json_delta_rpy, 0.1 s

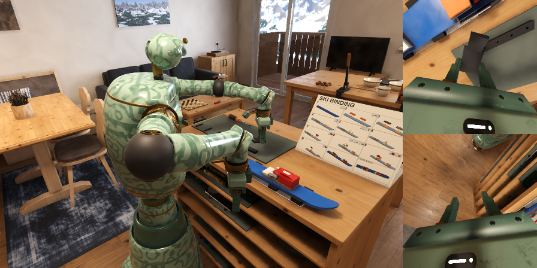R 282 -371 129, 0 0 -100, 17 98 0, 54. L 530 48 106, 1 0 -100, 18 98 0, 39. Base. Camera 112 -943 653, 12 89 -44, 99 -15 -4

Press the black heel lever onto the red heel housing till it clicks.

{"left": {"position": {"x": -20.6, "y": 0.1, "z": -1.0}, "rotation": {"roll": -0.1, "pitch": 0.0, "yaw": -8.8}, "grip": 0.27}}
